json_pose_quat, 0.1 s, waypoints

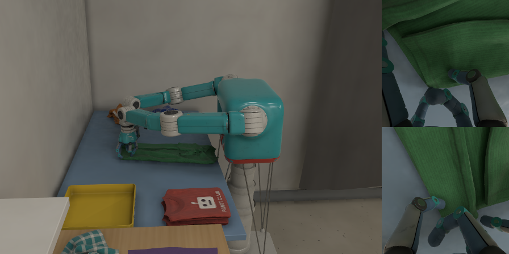R 580 -115 22, 4 2 -100, 91 42 5, 29, tips 0 -9 120, -17 0 79, 0 33 123, -98 0 106. L 574 27 20, 0 1 -100, -91 -42 -1, 35, tips 0 15 123, 99 0 106, 0 -33 123, 17 0 79. Base. Camera 343 1496 786, -4 -92 -38, -100 3 4
{"right": {"position": [0.580, -0.115, 0.022], "rotation": [0.013, 0.538, 0.842, 0.019], "gripper": 0.029, "thumb": [0.000, -0.009, 0.120], "index": [-0.017, 0.000, 0.079], "middle": [0.000, 0.033, 0.123], "ring": [-0.098, 0.000, 0.106]}, "left": {"position": [0.574, 0.027, 0.020], "rotation": [0.006, -0.843, 0.538, 0.002], "gripper": 0.035, "thumb": [0.000, 0.015, 0.123], "index": [0.099, 0.000, 0.106], "middle": [0.000, -0.033, 0.123], "ring": [0.017, 0.000, 0.079]}, "base": [0.000, 0.000, 0.000]}

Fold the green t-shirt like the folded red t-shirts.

{"right": {"position": [0.580, -0.116, 0.012], "rotation": [0.013, 0.534, 0.845, 0.015], "thumb": [0.000, -0.010, 0.120], "index": [-0.017, 0.000, 0.080]}, "left": {"position": [0.573, 0.027, 0.012], "rotation": [0.008, -0.844, 0.536, -0.005], "index": [0.098, 0.000, 0.106], "middle": [0.000, -0.034, 0.123], "ring": [0.017, 0.000, 0.080]}}
